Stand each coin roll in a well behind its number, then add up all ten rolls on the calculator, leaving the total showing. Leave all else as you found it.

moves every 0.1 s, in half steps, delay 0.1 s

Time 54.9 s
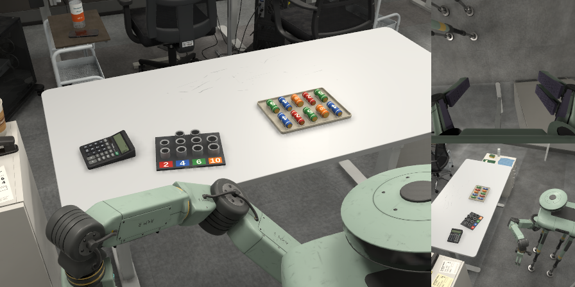C537 R444702384500600500404500473120e501683440

hold
R500498500
R500492500e500492500
R500482500e500482500
R500472500e500472500
R500466500e500464500
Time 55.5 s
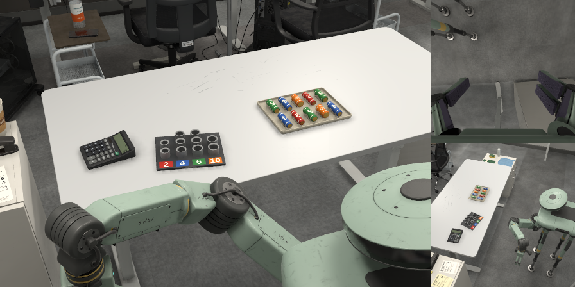C537 R444700384500600500404500473120e501681440

R500458500e500460500
R500450500e500456497
R500450500e501456496
R500456500e500458497
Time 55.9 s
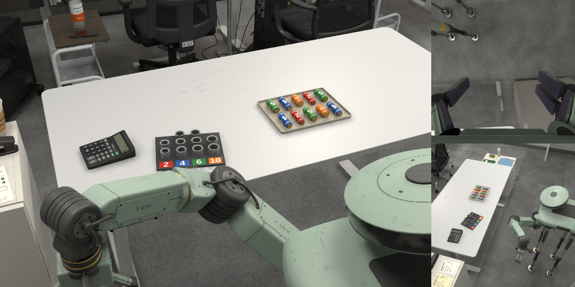C537 R444691384500600500404500473120e501672439

R500460500e500458500
R500462500e500458500
R500458500e500458500
R500458500e500458500
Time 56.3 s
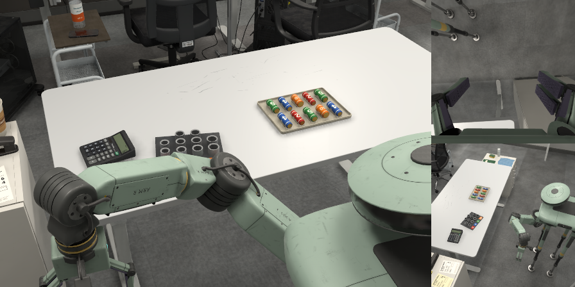C537 R444681384500600500404500473120e501663439

R500460500e500460500
R500462500e500462500
R500464500e500462500
R500462500e500462500
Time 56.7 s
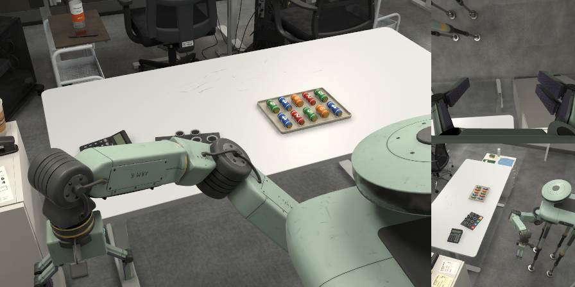C537 R444672384500600500404500473120e501654439

R500462500e500462500
R500462500e500462500
R500462500e500462500
R500462500e499462501
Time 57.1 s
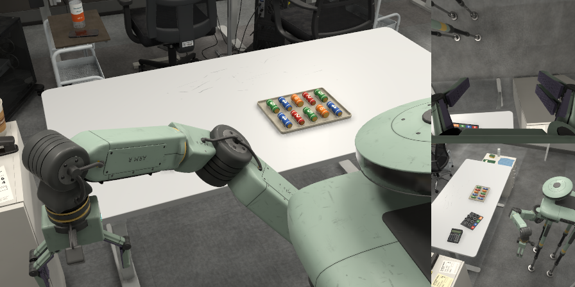C537 R444664384500600500404500473120e501646439

R500462500e499460501
R500458500e500458500
R500458500e500458500
R500460500e500458500
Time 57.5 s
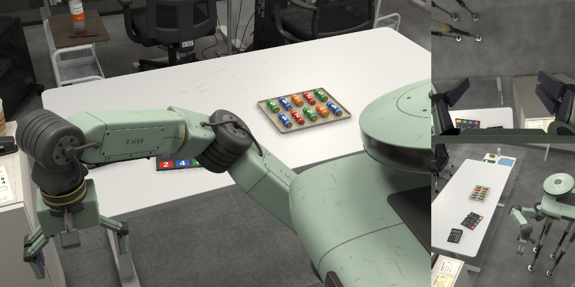C537 R444655384500600500404500473120e501637439

R500458500e500458500
R500458500e500460500
R500458500e500458500
R500460500e500458500
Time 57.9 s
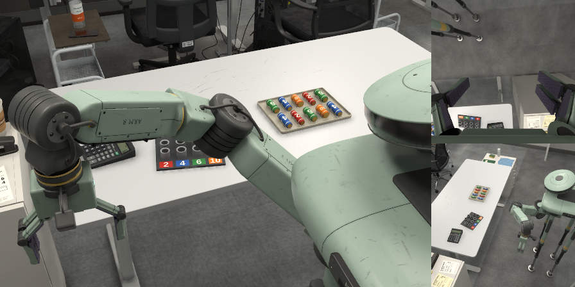C537 R444646384500600500404500473120e501628439

R500462500e500460500
R500462500e500462500
R500466500e500462503
R500474500e499468507
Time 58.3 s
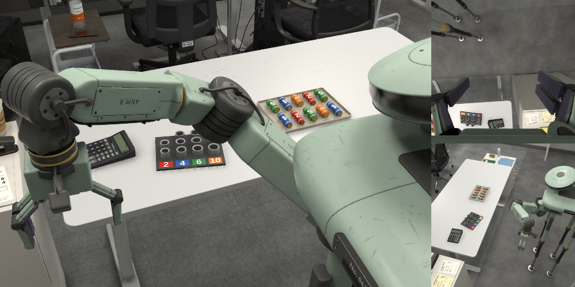C537 R444638384500600500404500473120e501619439

R500484500e499480504
Re499492501
hold
hold
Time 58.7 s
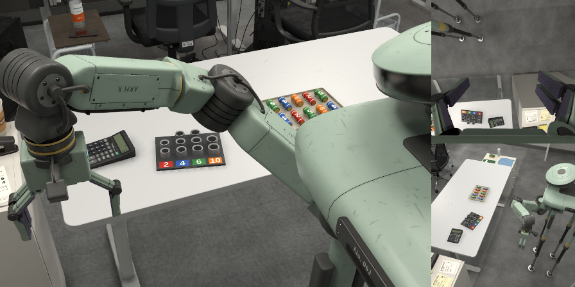C537 R444634384500600500404500473120e501615440

hold
B501499500
B502497500
B505492501
B508488502
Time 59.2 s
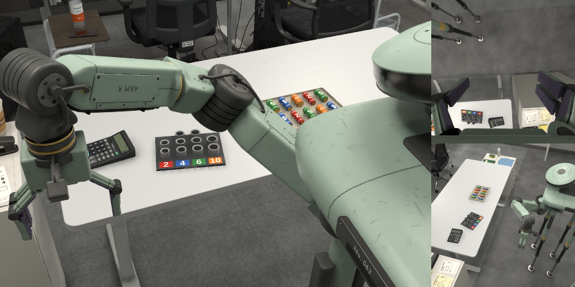C537 R444634384500600500404500473120e501615441

B512484502
B515479502
B517475503
B519472503
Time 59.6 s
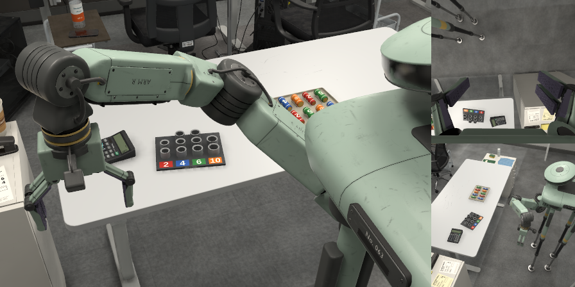C537 R449634390500600500404500472120e506615446

B521469504
B523467504
B526463504
B528461504
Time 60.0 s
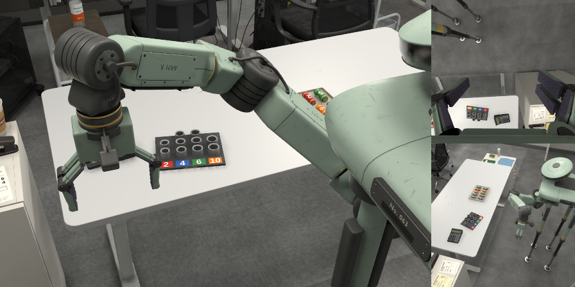C537 R459634400500600500404500471120e515615458

B529459505
B530457506
B530456505
B530456505
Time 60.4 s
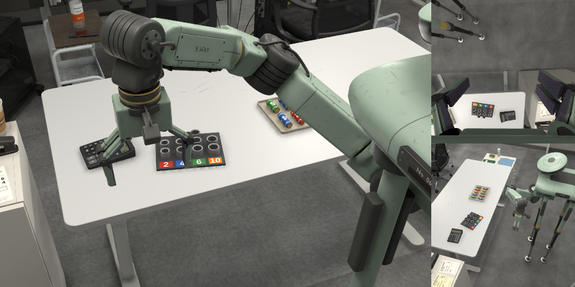C537 R472634415500600500405500470120e527615474

B530457505
B531457505
B530458505
B529458505
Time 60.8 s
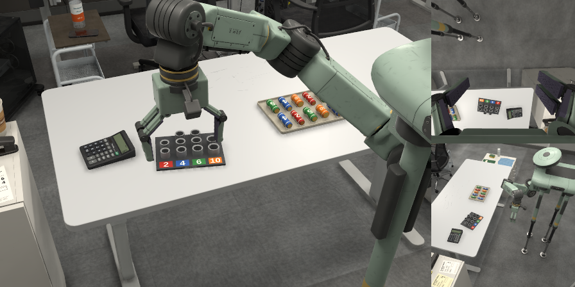C537 R485634432500600500405500468120e540615491

B527460505
B526462504
B525464504
B523467504
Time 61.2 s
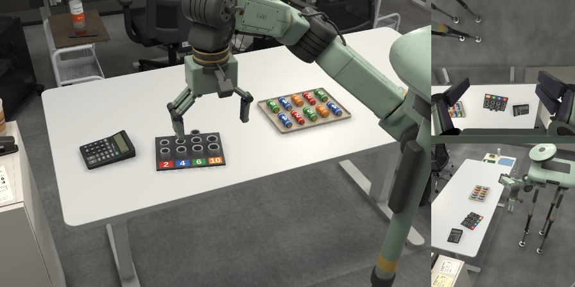C537 R498634447500600500406500467120e551615507

B521471504
B518474503
B516477503
B513481502
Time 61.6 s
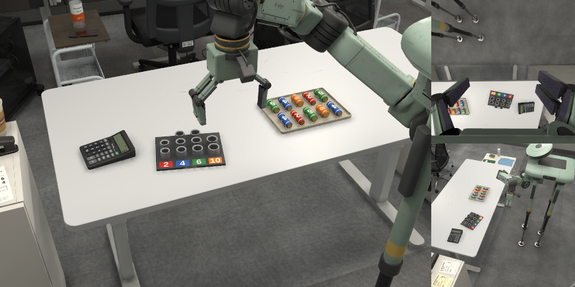C537 R507634459500600500406500466120e560615519

B510486502
B507490501
B504494501
hold
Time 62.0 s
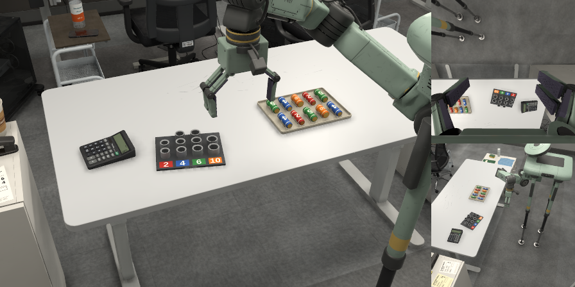C537 R512634464500600500406500465120e564615525

hold
hold
hold
hold
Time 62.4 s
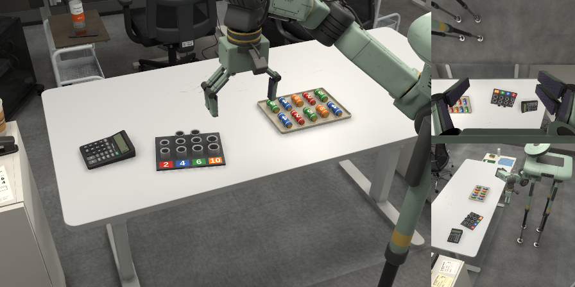C537 R512634465500600500406500465120e564615525

hold
R500502497497498500500
R502506493493496498500
R502510487490496495500e501504507
R504512483488494495500e502502509
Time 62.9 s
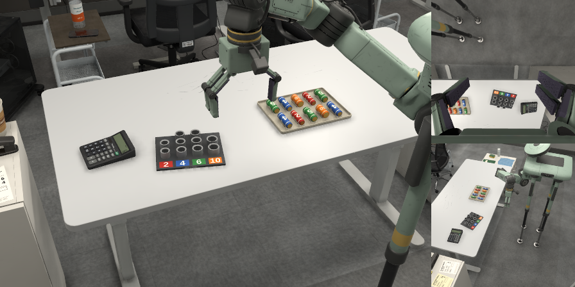C537 R512635464501600498407500464120e564616526

R506514479482492494500e502506514
R508516475478492493500e500510518
R509516471475492492500e498512520
R513514466471490491500e501514523
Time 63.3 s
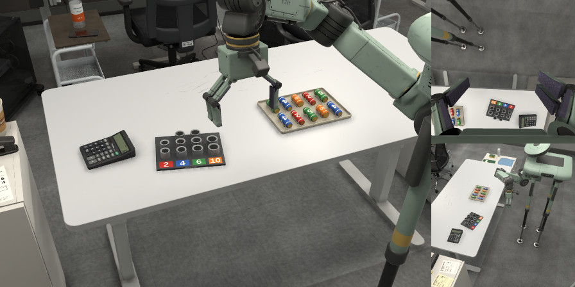C537 R514638459507598483409499458120e564617530

R516512463467492489500e501514526
R517506459461492486500e502518530
R518500456456494485500e500520531
R516494454453496485500e506522534
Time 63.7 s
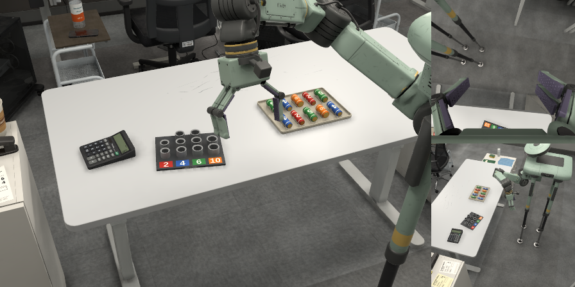C537 R517640451515592464411496454120e564620534

R516484457449500483500e507524539
R513472460446502483500e508524540
R506462464445506482500e511524541
R498452470441512480500e512530545
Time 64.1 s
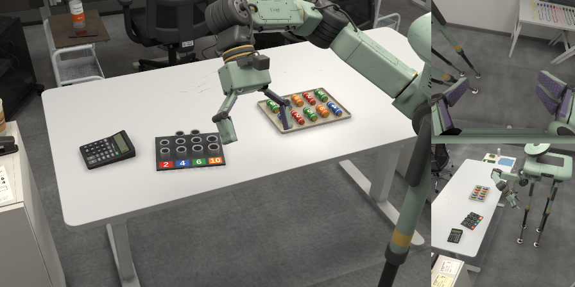C537 R520637442525570434411490455120e566624541

R486442480438518477500e515534548
R474434494438524474500e519534550
R458430507438530471500e522536550
R441432524440536470500e524538550
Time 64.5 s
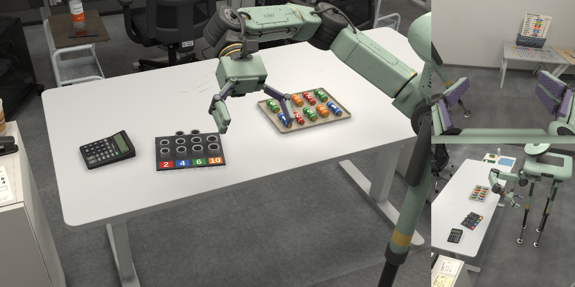C537 R517625437524531408405488472120e569630551

R426440542444542466500e527538550
R411454563446546462500e530540551
R399472581449550456500e533542551
R390498599454554450500e539544551
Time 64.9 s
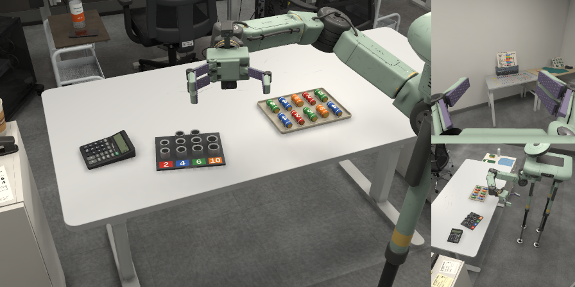C537 R503612445497488401400507502120e574637561

R392528611462554446500e542542549
R397560620468554441500e542546546
R409592625475552434500e546546545
R430624621479546429500e551546544
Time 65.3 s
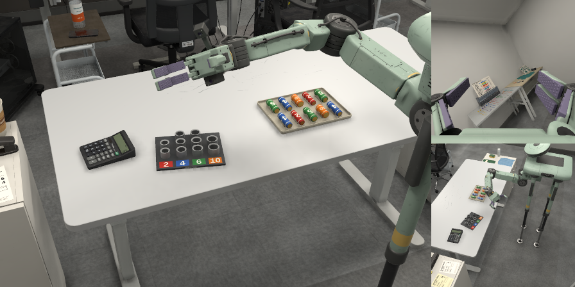C537 R480617468451472418419550531120e583646571

R457648610483540425500
R488672597489532420500e551544535
R521676582491522418500e553540531
R542656593482520418500e560544530
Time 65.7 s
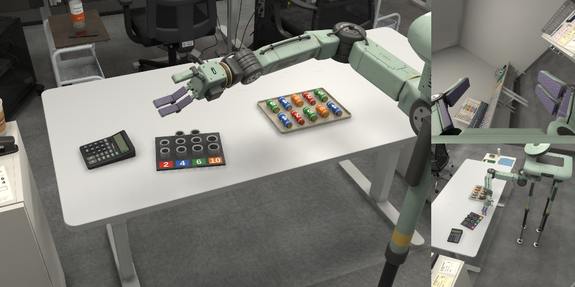C537 R470648492420500440470586540120e594656579

R542594635469528427500e571556531
R535534689455542436500e582570528
R545504719446548441500e586574521
R567500719442548447500e587574512
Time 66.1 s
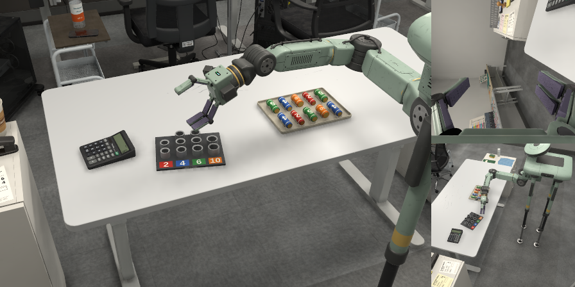C537 R478671522418533453528594517120e610669586

R592504716437548451500e588578504
R617512698437542454500e587572497
R630528665448532455500e579554493
R605560595485506455500e549498502
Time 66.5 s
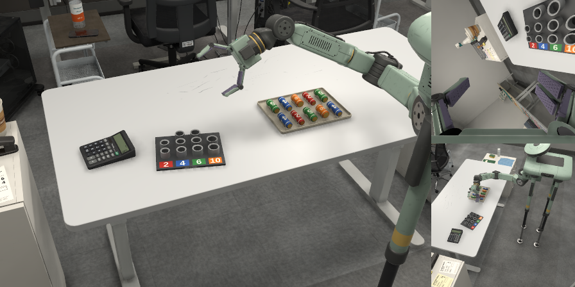C537 R498672566419544462558573463120e628685587

R560580530520478459500e516442513
R535582501534466463500e496410517
R536574506537464466500e495408512
R546562516532466467500e495414507
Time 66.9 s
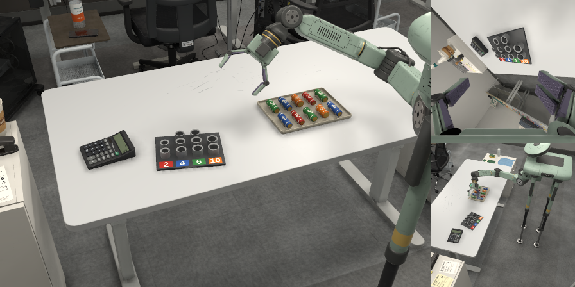C537 R514687577439568458579554472120e635678589

R551552522526468469500
R555544527522470471500e492424499
R559538531521472472500e497416497
R560524536518476474500e499420493
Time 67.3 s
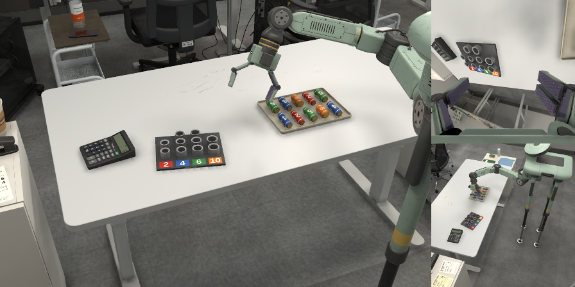C537 R527701582470588464594535506120e634658589

R556516534515478477500e493438492
R553510534510480478500e497446490
R553504531509482479500e497450490
R550498531508486482500e497452490
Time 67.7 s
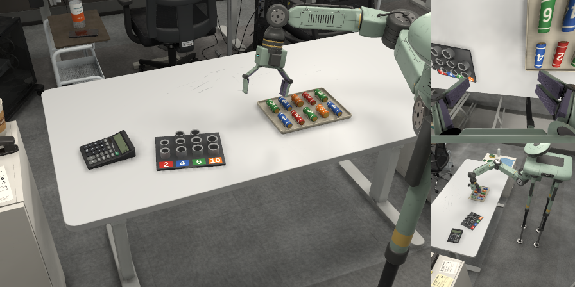C537 R538704588488594468595520522120e633648588

R545496528505488485500e498456489
R539494524504490486500e497464490
R534494521502492487500e495470491
R528492518504492489500e495474491
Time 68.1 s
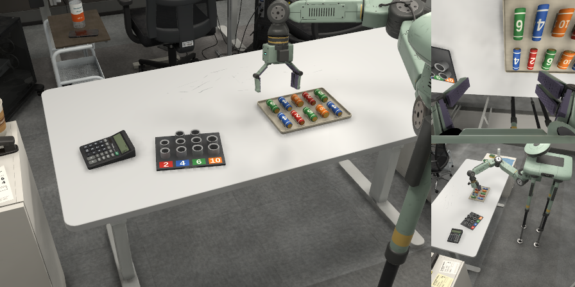C537 R548703594502596472594507532120e633639586

R523494515503494492500e496480493
R518494511500496494500e502484493
R514496507
R505498503
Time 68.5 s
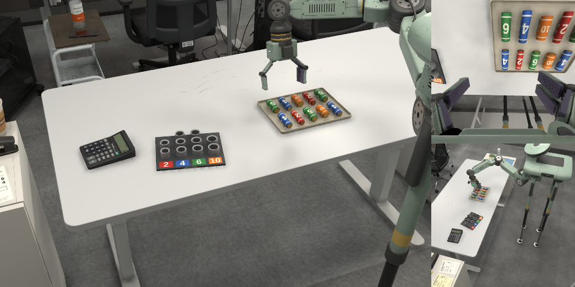C537 R553702598509596474593501536120e632634584

R501500502502500499500
hold
hold
R500508500500500500460
